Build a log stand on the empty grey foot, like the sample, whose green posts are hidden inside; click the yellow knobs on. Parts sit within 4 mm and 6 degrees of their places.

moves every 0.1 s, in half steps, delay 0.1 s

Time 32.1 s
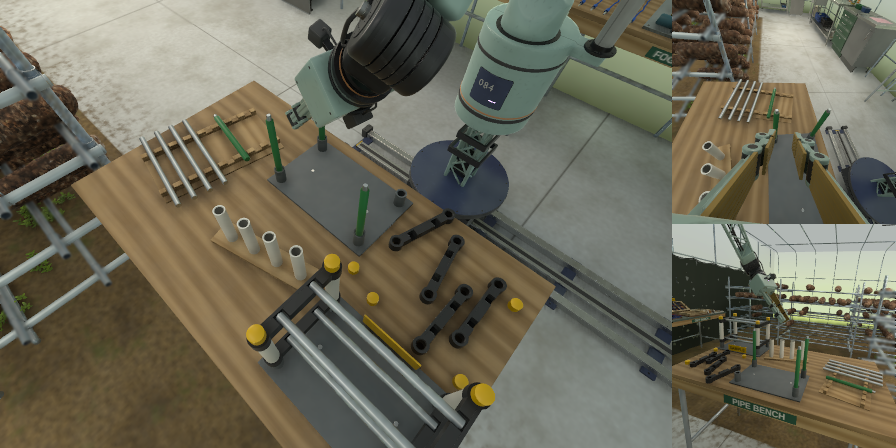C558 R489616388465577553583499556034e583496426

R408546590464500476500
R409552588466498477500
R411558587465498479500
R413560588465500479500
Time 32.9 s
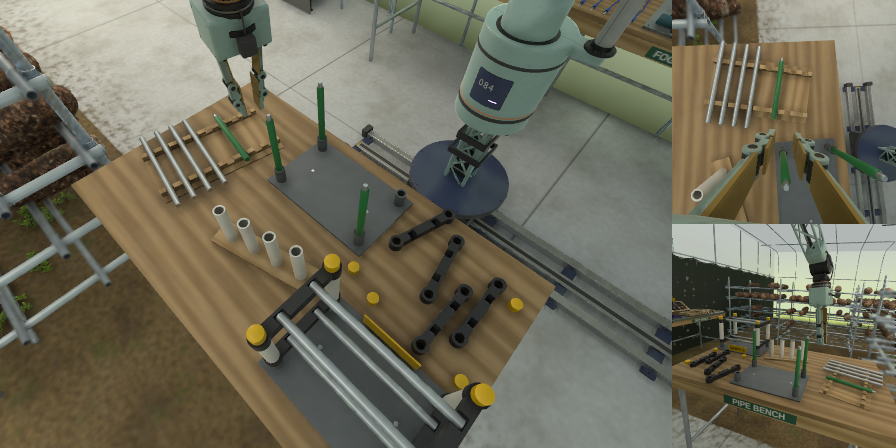C558 R453638424495599511583498556034e549499464

R417574583468500482500
R418578581468500482500
R421582578468500482500
R427584572470500483500
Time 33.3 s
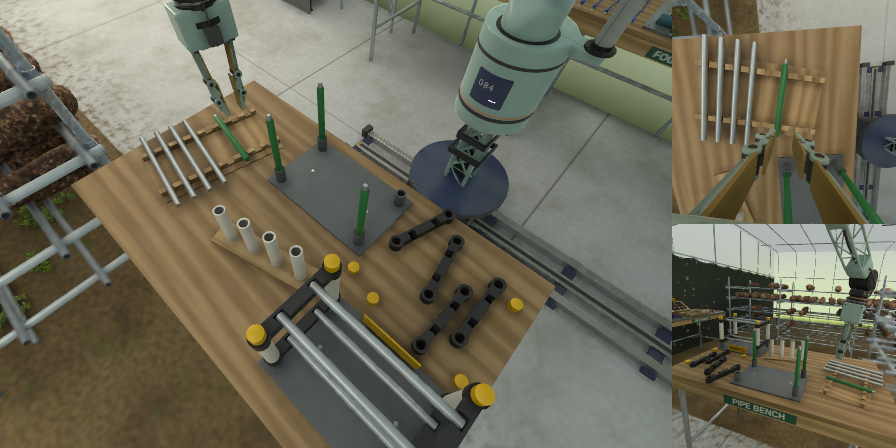C558 R435652441509599489583499556034e528516482

R437584562476500485500
R452576544481500489500
R468566529487500495500
R484548514492500499500
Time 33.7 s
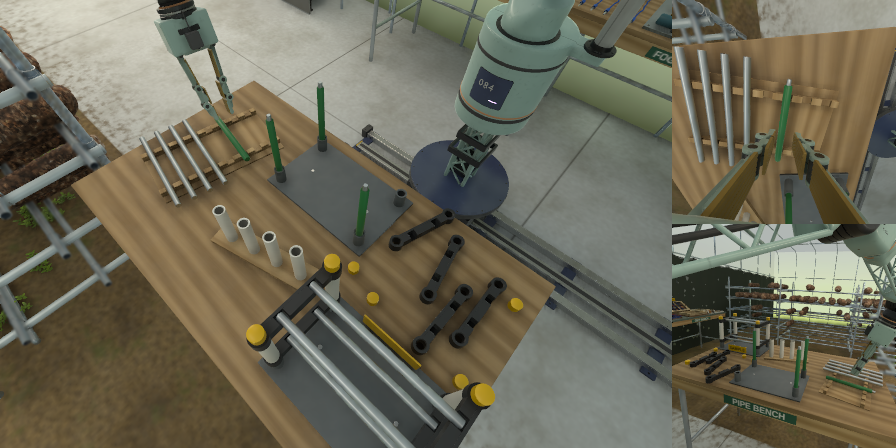C558 R422669454521594472582498557034e511542497

R497530503
R500516500
hold
R500502500
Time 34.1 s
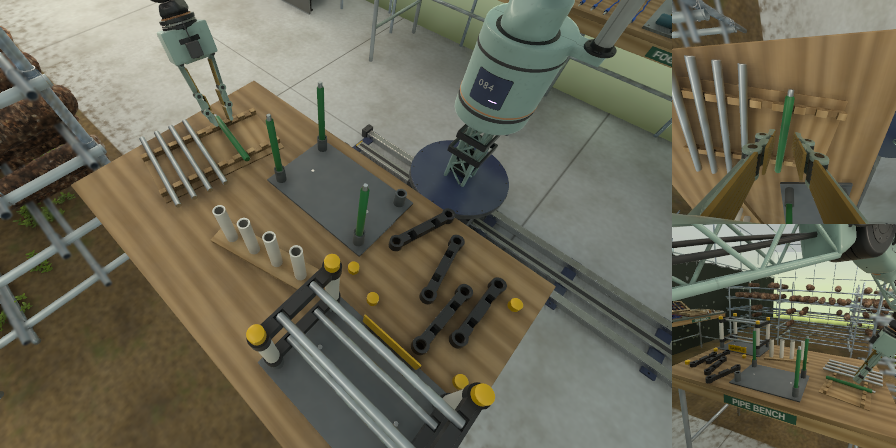C558 R420676456522593469582500557034e508549499

hold
R500502500
R500514500
R500532500
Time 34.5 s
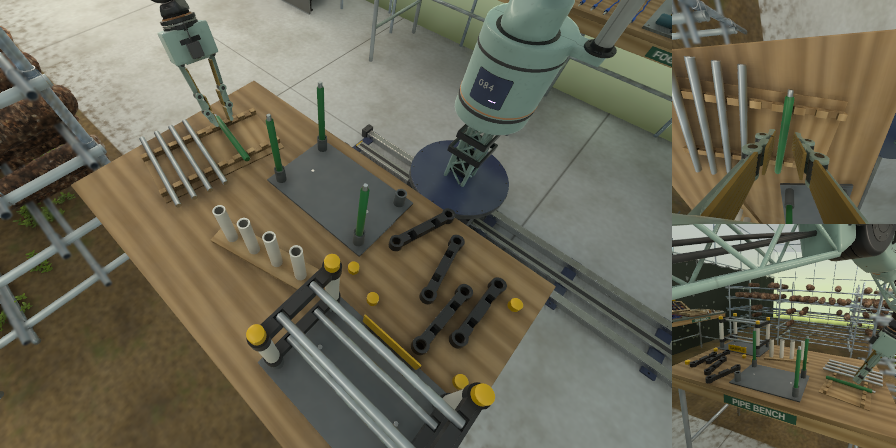C558 R420676456521593469582500557034e508548499

R500546500
R500548500
R500536500
R500524500500502500500
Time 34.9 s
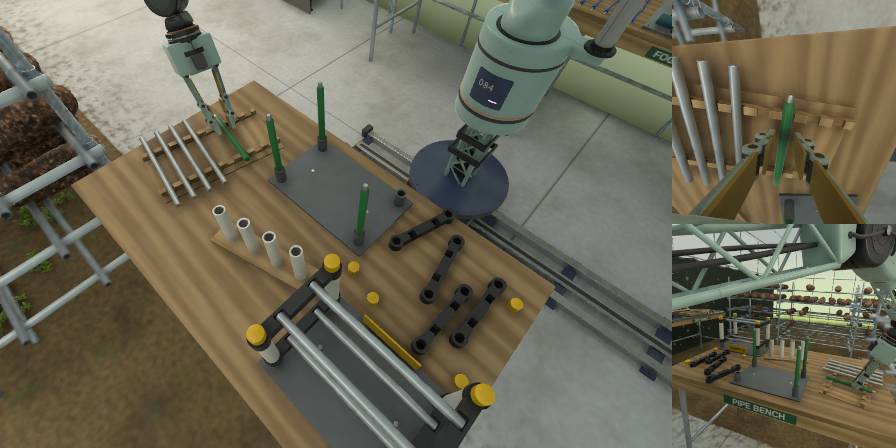C558 R420685456521593469582500557034e507553499

hold
R500504500
hold
R500500500500500500466
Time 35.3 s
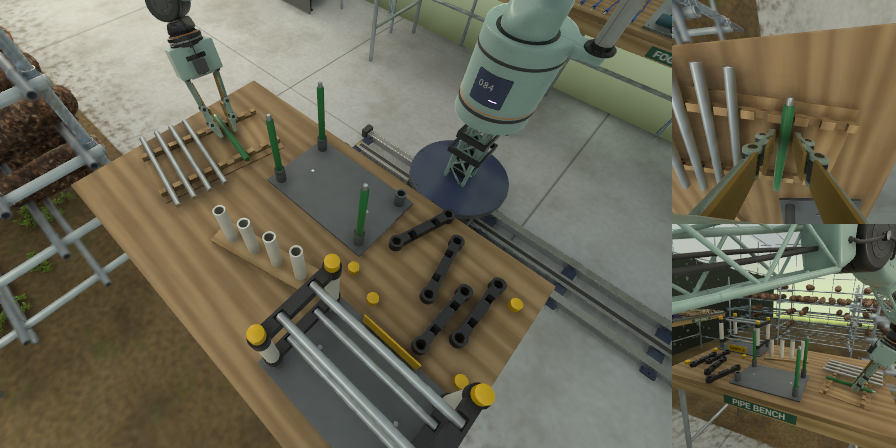C558 R420687456521593469583500556034e506555499

hold
hold
hold
hold
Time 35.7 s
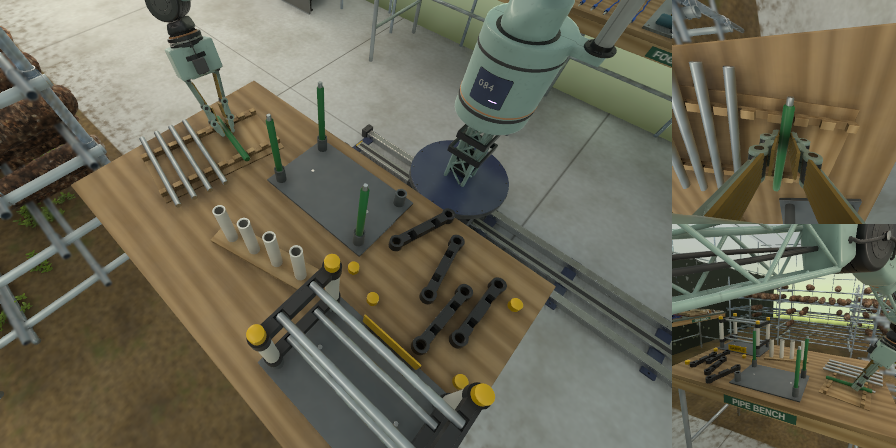C558 R420687456521593469583500556018e506555499

hold
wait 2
R500480500
R500458500
R504420499501500503500
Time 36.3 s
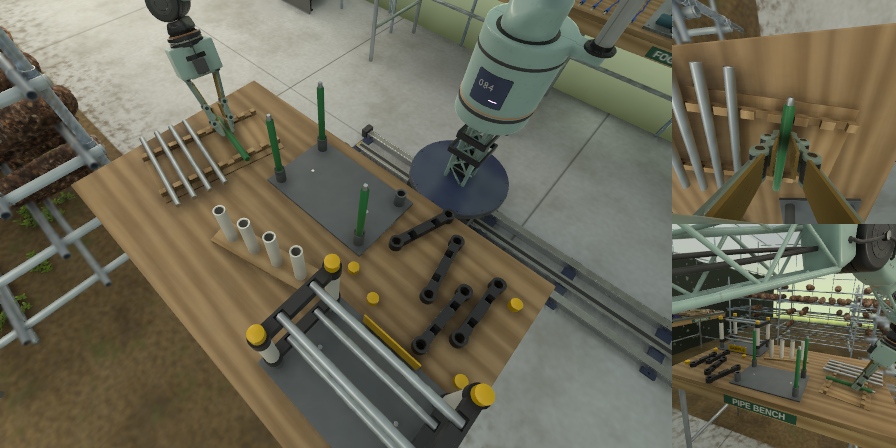C558 R420686456521593469583500556018e506555499

R512396496504500501500
R526374492508498503500
R539374491511498506500
R556384486514498507500
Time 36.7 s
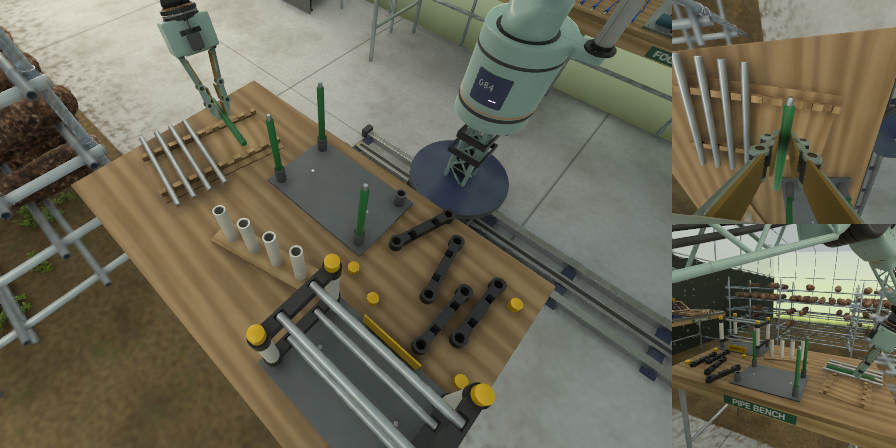C558 R422667456519594471583501556018e512538498

R564396483516500508500
R572414477521498507500
R583426475524498511500
R594434470525498513500
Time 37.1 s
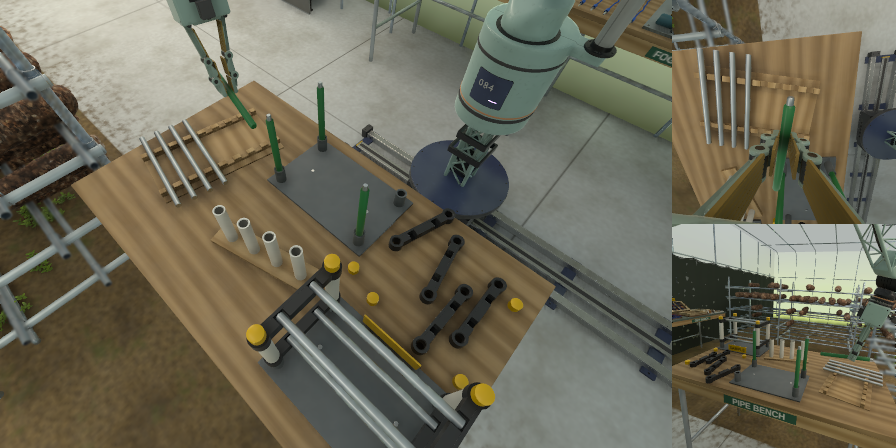C558 R435646452511597480583502556018e528511493

R607440464529500515500
R615448459533500516500
R623460453536500517500
R625468449536498519500
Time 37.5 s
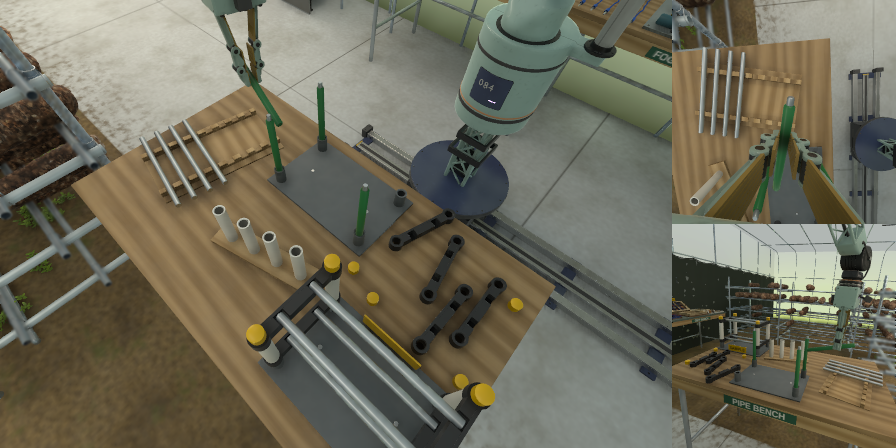C558 R455634446499600498583502556018e551488483

R620478445534500519500
R615486446534500517500
R610492444533500516500
R608496443533500516500
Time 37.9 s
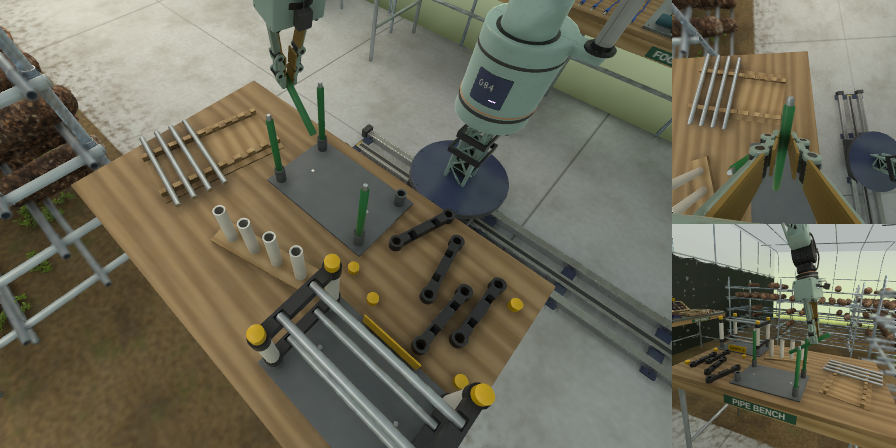C558 R480629435483596521583502556018e573476468

R606502442533502516500
R603506439532502518500
R601508437530502517500
R602510435530500517500
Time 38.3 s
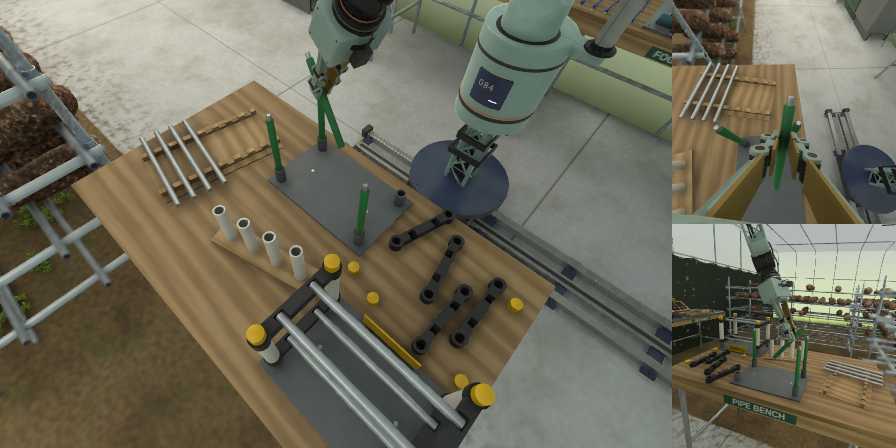C558 R501628424471587541582501557018e588475451

R601512432532500518500
R602514428531502520500
R604516425533502520500
R606518419533502520500
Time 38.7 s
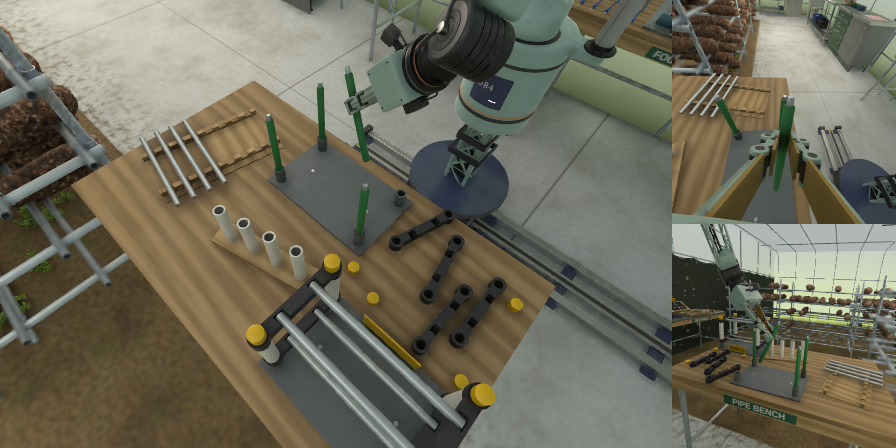C558 R522630410460571557582501557018e600483429

R603520416533502520500
R597520420531502520500
R583522428529500519500
R562522446522500514500
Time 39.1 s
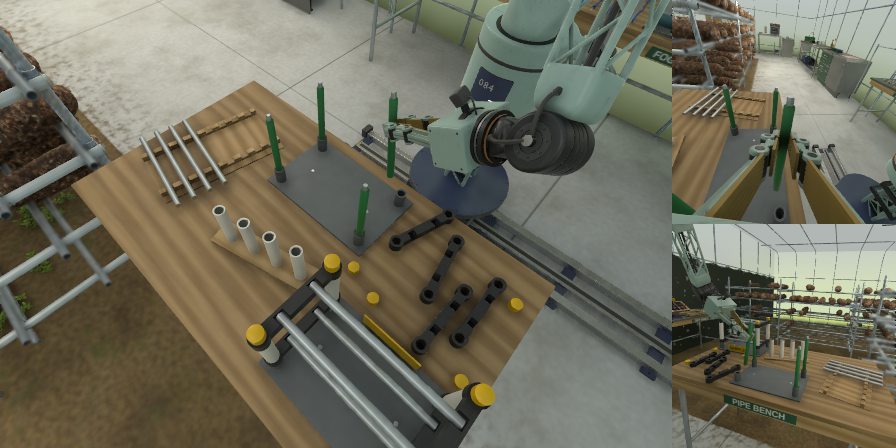C558 R543634393451551571583501556018e613501405

R541522462516500510500
R521516482
R510512491502500501500
R503508497
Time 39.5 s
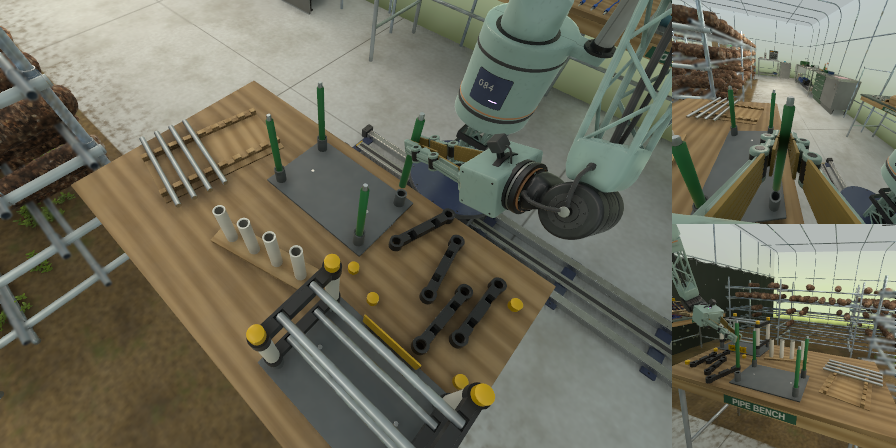C558 R552637385447538576582500557018e619514392

R503504499500500500500
hold
hold
R498514499
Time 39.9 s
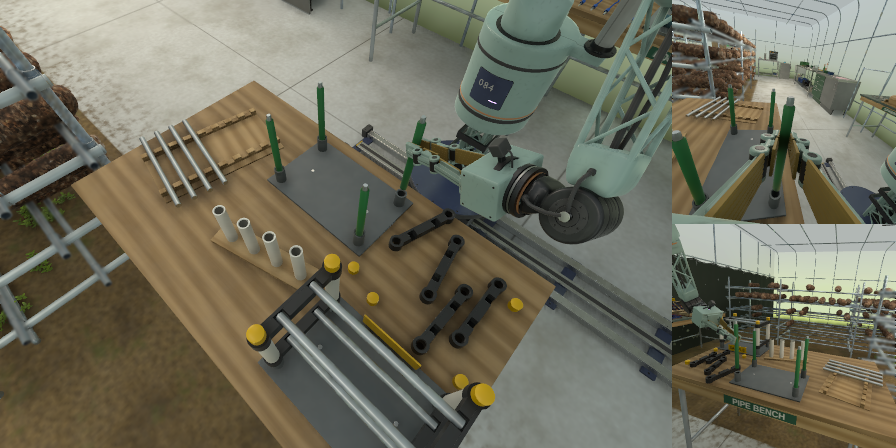C558 R553638384447538576582500557018e620515391

R498528499
R500534500
R502532501
R500534500
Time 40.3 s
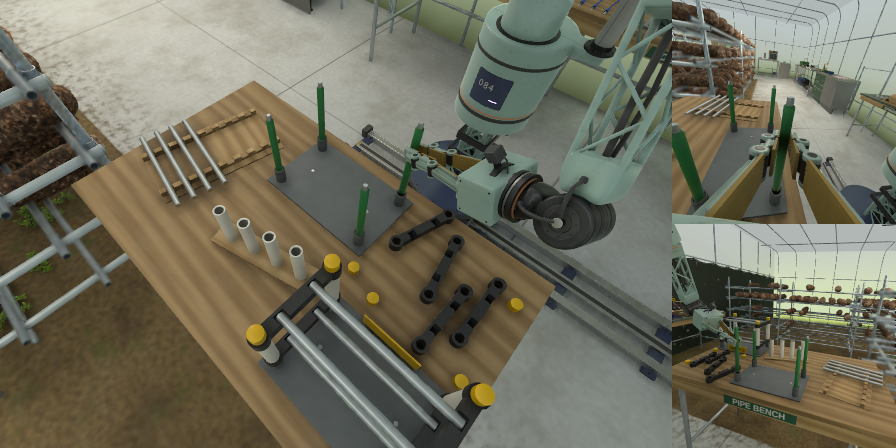C558 R553643384448537577583500556018e619519390

R500538500
R500542500
R500544500
R500534500
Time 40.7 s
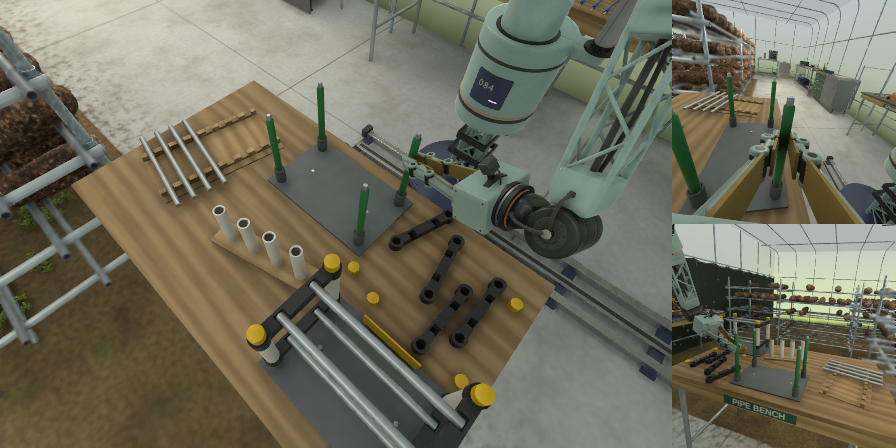C558 R553651384448537577583500556018e618524387

R500520500
R500508500
hold
hold
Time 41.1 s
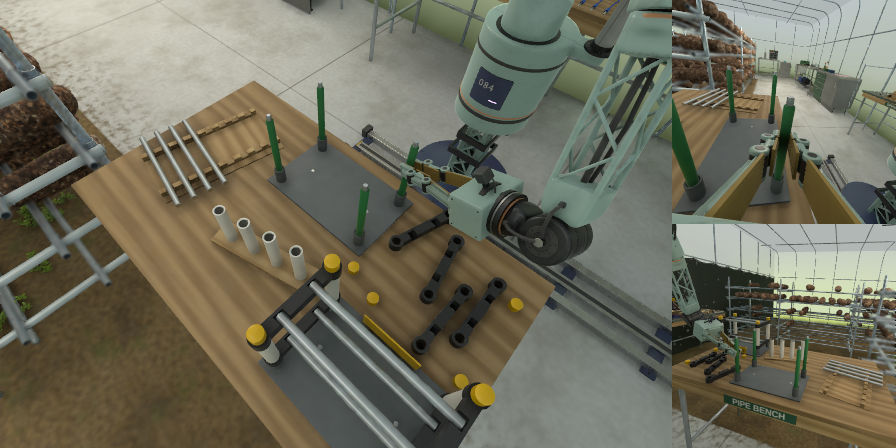C558 R553656384447537576582500557018e617528385

R500500500500500500516
hold
hold
hold
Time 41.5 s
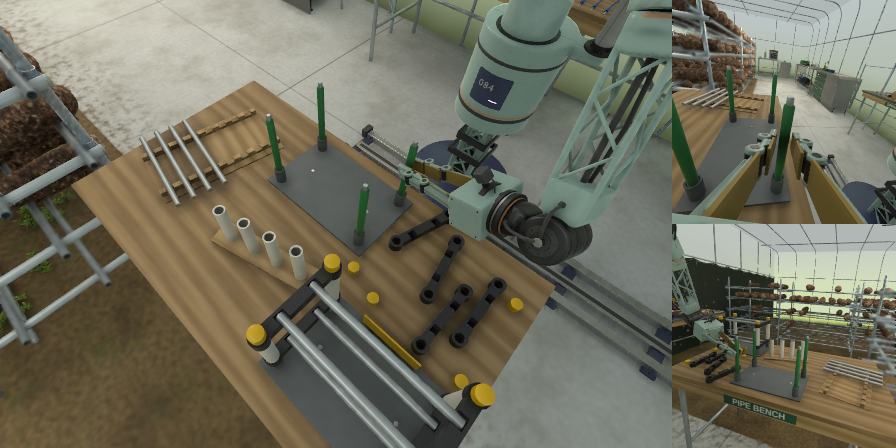C558 R553656384447537576582500557034e617528385

hold
hold
hold
hold
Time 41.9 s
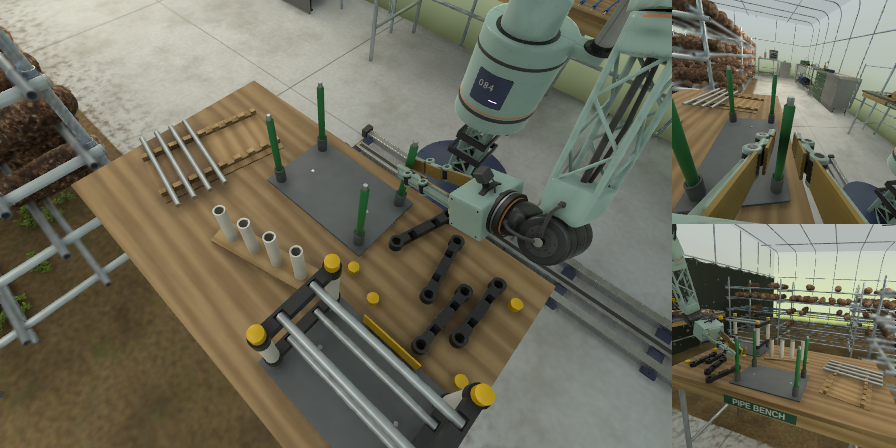C558 R553656384447537576582500557034e617528385

hold
R503498492495506496500
R508496484489512494500
R511500470483522489500
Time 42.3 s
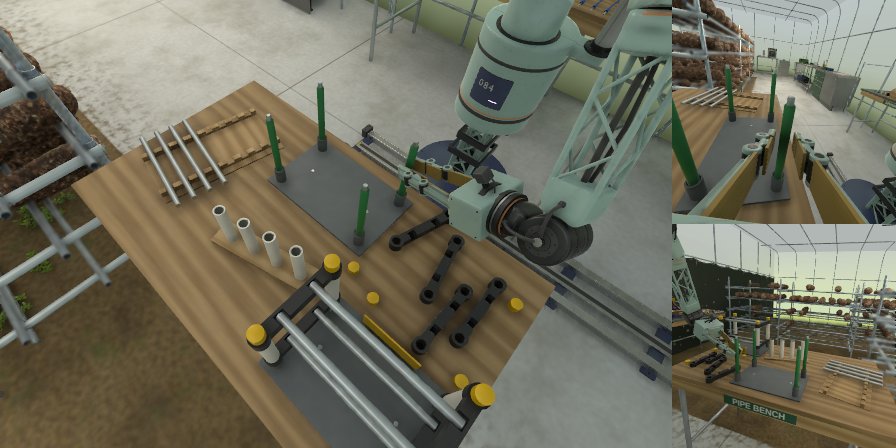C558 R553655383450540577584500555034e617527385

R516510461476530485500
R518520449466538483500
R525526443457544483500
R526530433452546485500
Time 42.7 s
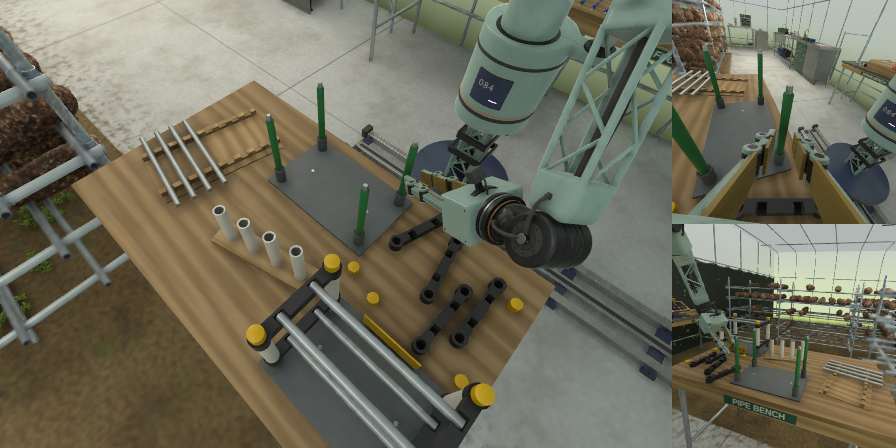C558 R557658375471558576594501535034e612526388

R526532433449548488512
R527530431448550492500
R526530433448550496500
R525532430447548500500
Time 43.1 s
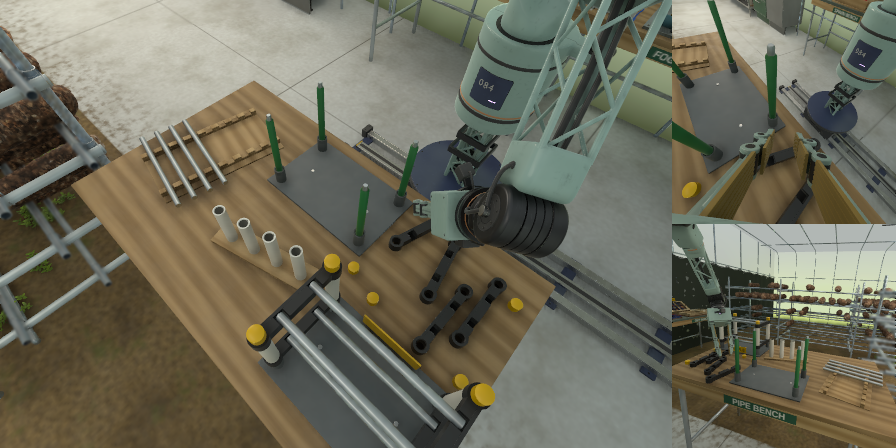C558 R563664361497581559600502502045e603521394

R527532431446548504500
R526530433446548508500
R524532434449548511500
R522530440455544513500
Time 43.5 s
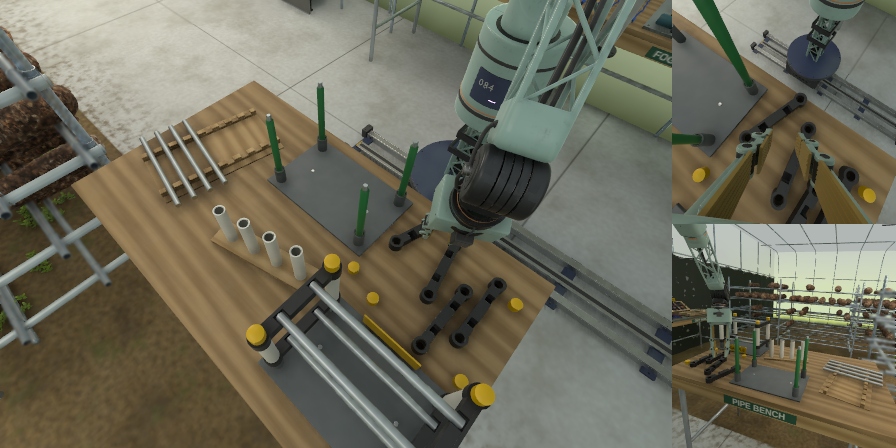C558 R568671347507596528595502469046e601512401

R519526447461536514500
R515520463471526511500
R509516474478518507500
R504512484485512505500
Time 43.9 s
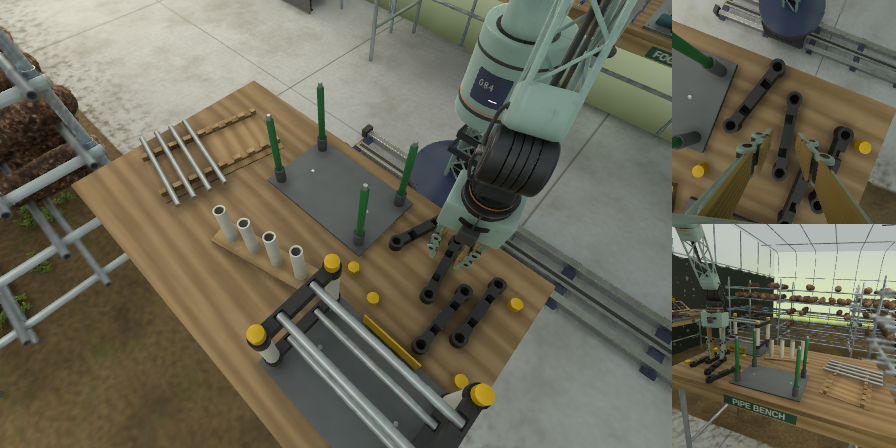C558 R571676337502600505585501448046e604505405

R503508492
hold
R500502500
hold
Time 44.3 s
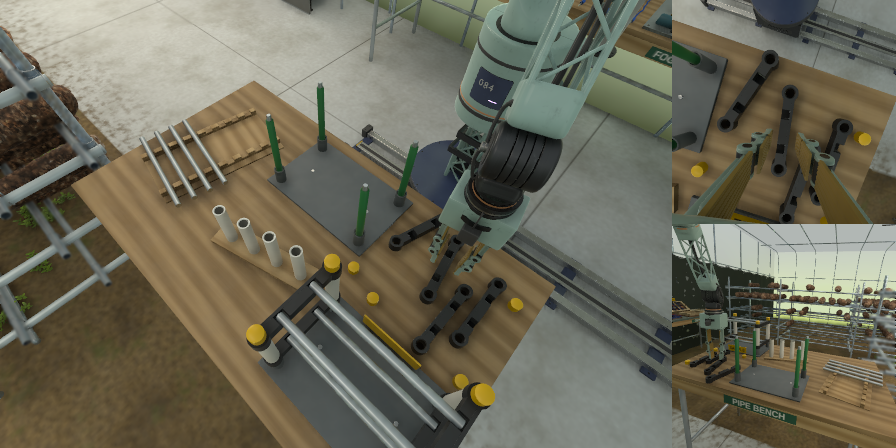C558 R572677336500600500583500445046e605504406

hold
R500518500500502500500
R500536500
R500550500
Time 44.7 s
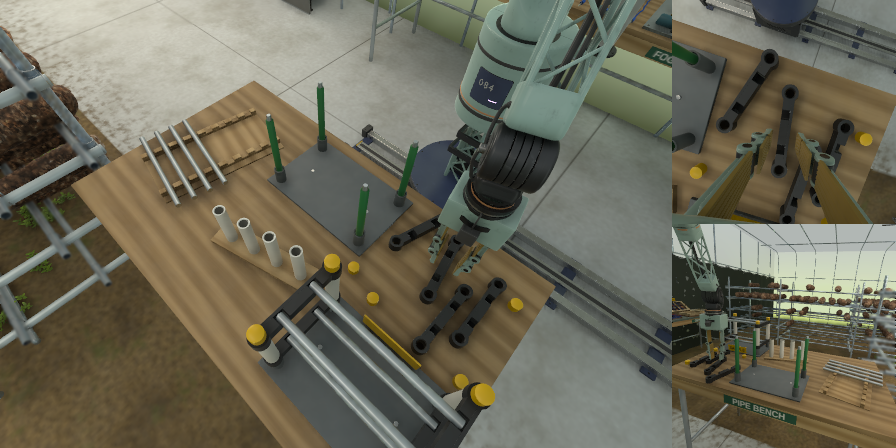C558 R572679336500600500583500444046e605504405

R500546500
R500532500
R500520500
R500506500
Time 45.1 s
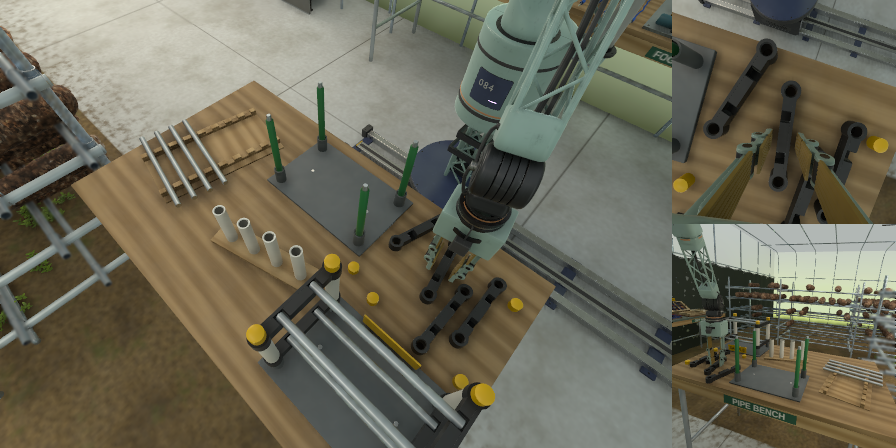C558 R572688336500600501583500444046e603510401

hold
hold
R502500501498500499460
R500500500500500500460
R500500500500500500460
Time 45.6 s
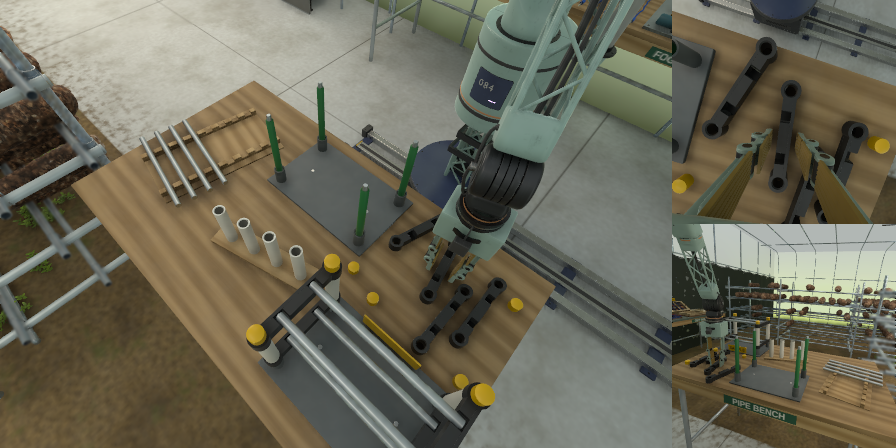C558 R572688336500600500583500444046e603511401

R500500500500500500462
hold
hold
hold
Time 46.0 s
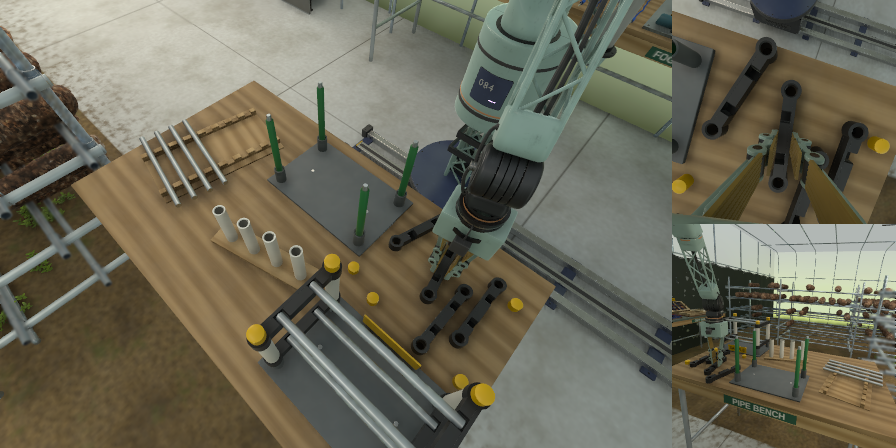C558 R572688336500600500583500444023e603511401

hold
R500482500
R500456500
R497420501
R494396504
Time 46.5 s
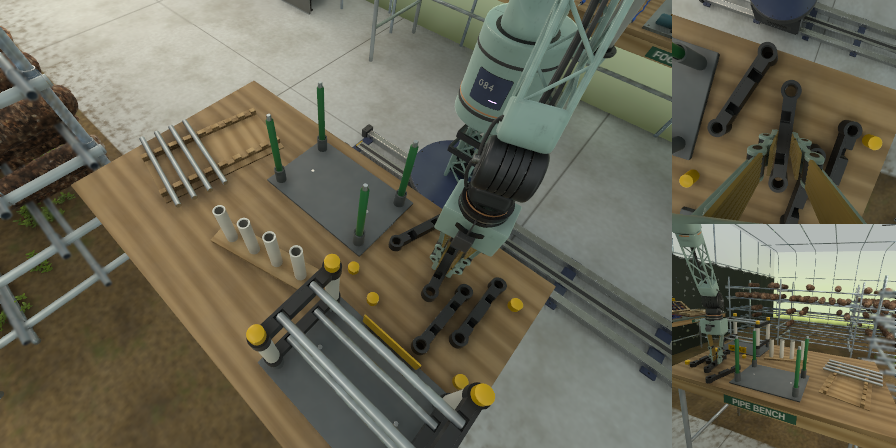C558 R572683336500600499583500444023e603508403

R487374512503502499500
R481366519503504499500
R469368527503506499500
R459374536503506499500
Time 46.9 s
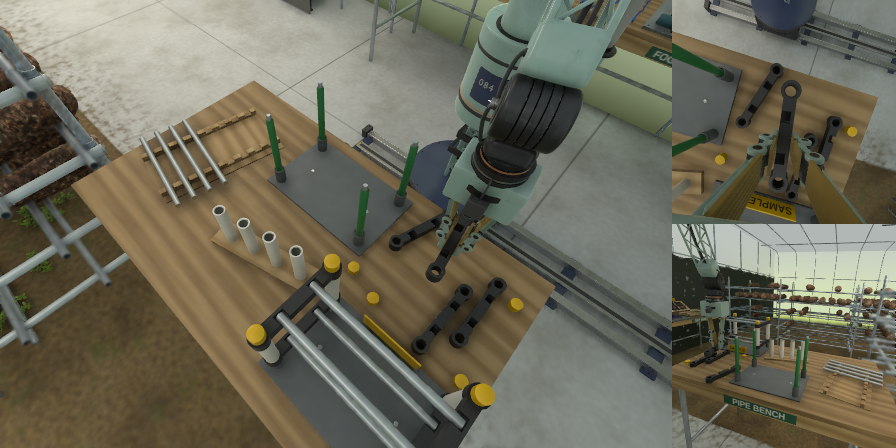C558 R569657339500600499582500443023e607493414

R446384549503506499500
R436394560503508499500
R424412570503510499500
R414428580503512499500
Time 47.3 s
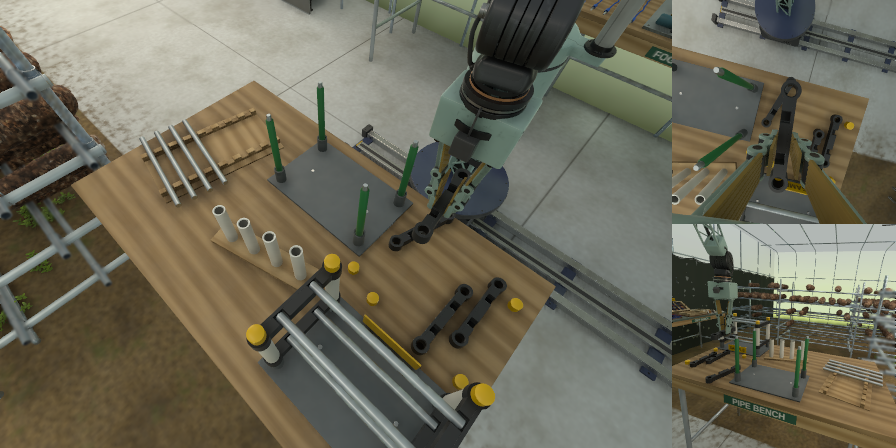C558 R558634349500600499579499439023e606480429

R411448583502514501500
R414462580502512501500
R430478564504510501500
R449492547504508501500
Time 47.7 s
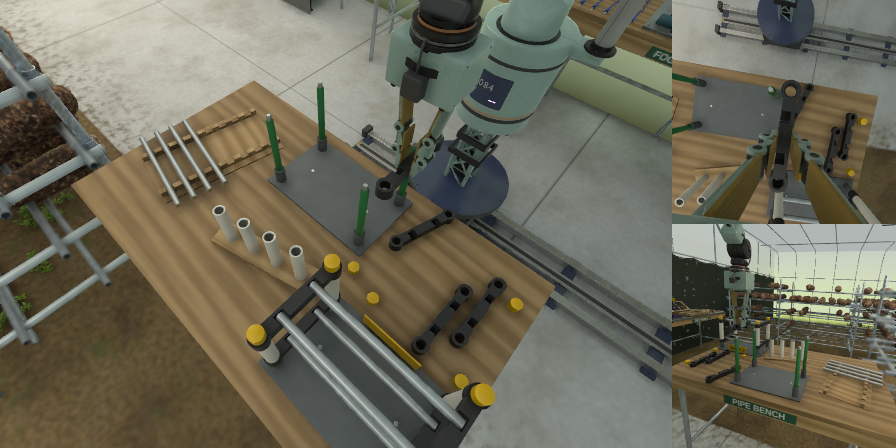C558 R540624366501600498573498432023e600473443

R471502528
R484506514
R494506504
hold
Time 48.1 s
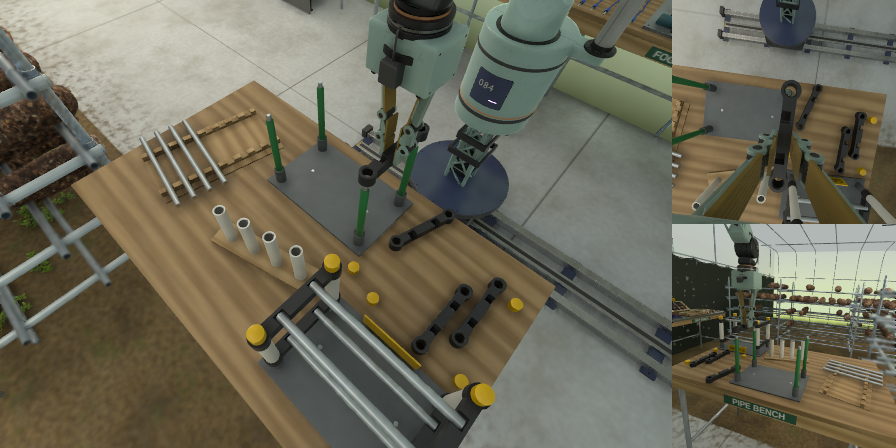C558 R535624371501600499571499430023e597473447

hold
hold
R500514500
R499528502
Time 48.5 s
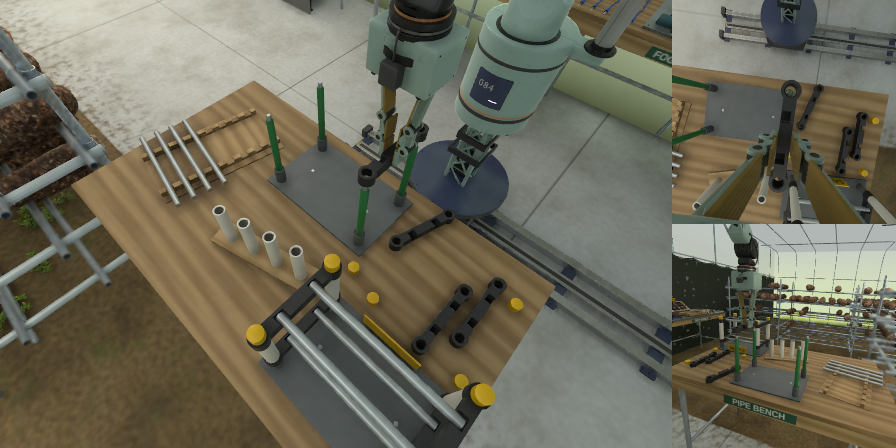C558 R535624371500600500572500430023e597473446

R498540499
R500540500
R500548500
R500560500
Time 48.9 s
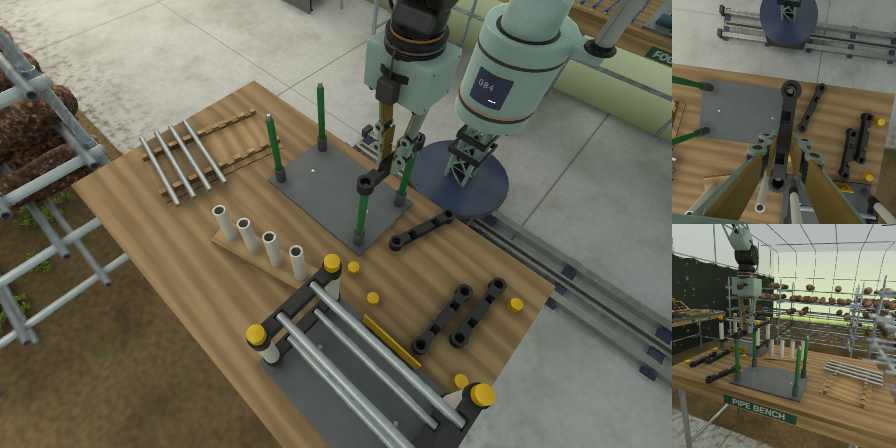C558 R535632371501600500571500430023e595476444

R500574500
R500588500
R500594500
R500594500
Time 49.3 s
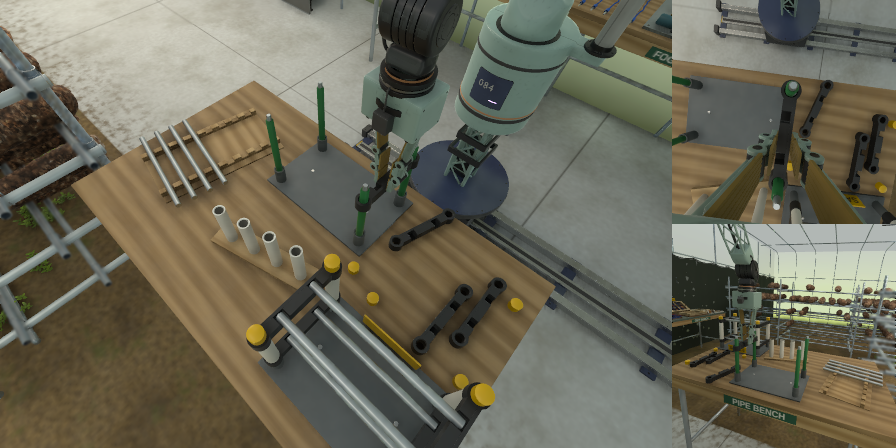C558 R535648371501600500571500430023e590482438

R502594501
R502592501
R500578500
R500558500
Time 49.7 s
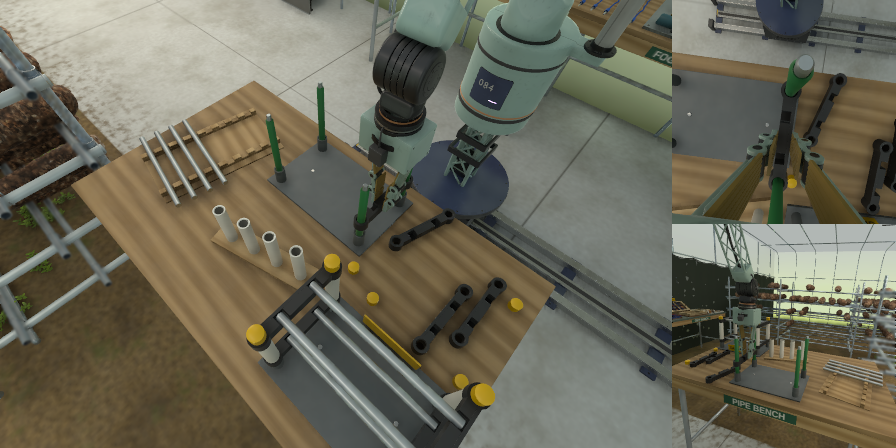C558 R535668371501600500571500430023e584492430

R499536502
R501520503
R500508500
hold
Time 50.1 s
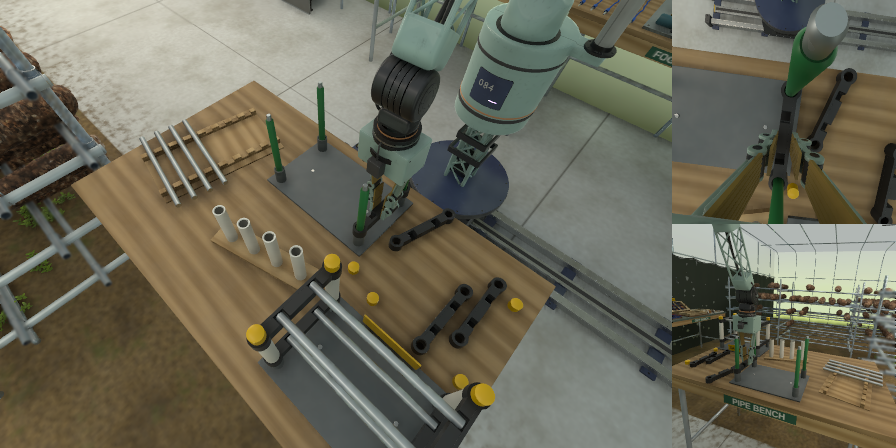C558 R535675371500600500571500430023e581497427

R500500500
hold
R500500500500500500523
hold
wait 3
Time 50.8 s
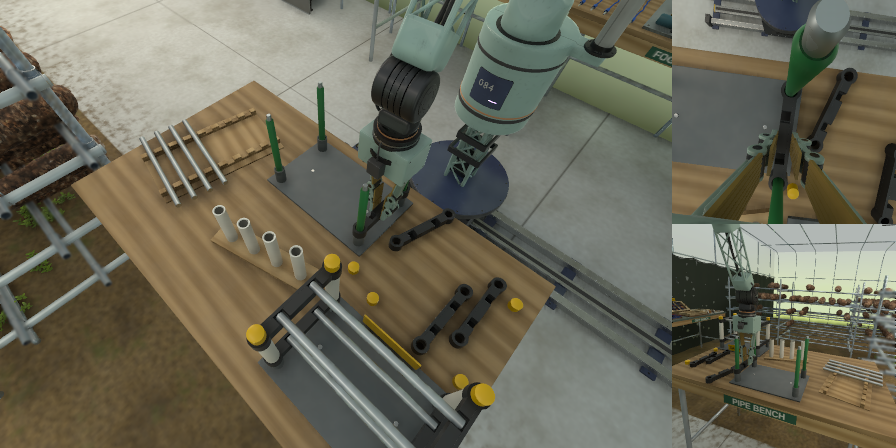C558 R535675371500600500571500430023e581497427

hold
hold
hold
hold
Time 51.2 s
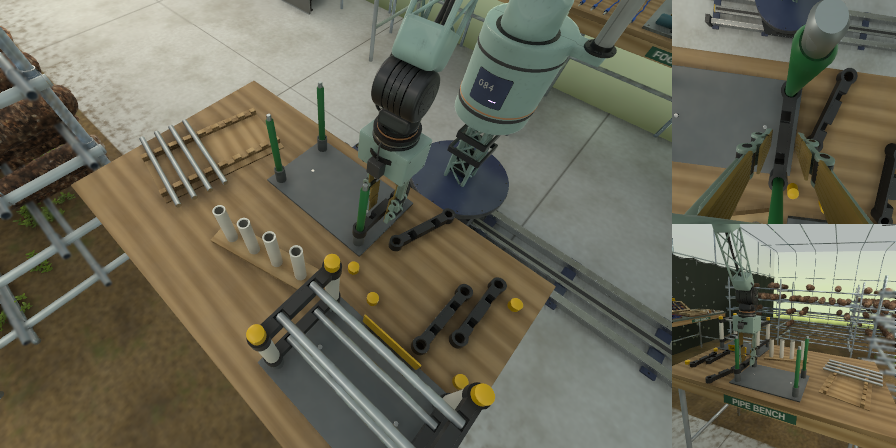C558 R535675371500600500571500430046e581497427

hold
R503482499
R509458499500502500500
R525428494500508500500
R546414489500514500500
R574416482502522501500
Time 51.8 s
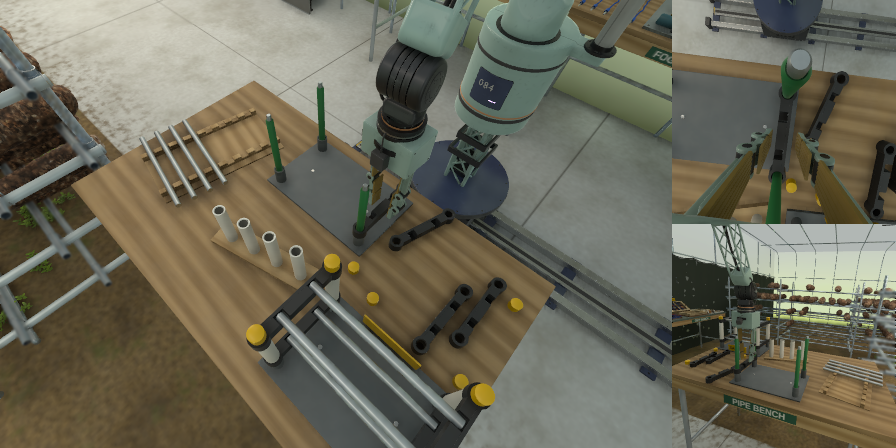C558 R537667370500600499570499428046e584492430

R593432478502528501500
R591474478503528499500
R576514483501522498500
R555568488501516496500
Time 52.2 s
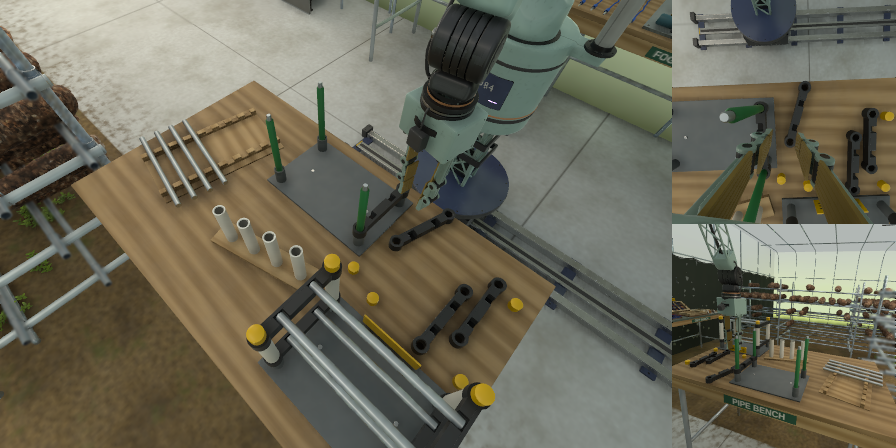C558 R554654366498600499556500417046e599481432

R539598491501512496500
R521598495
R511578500499502497500
R504548501
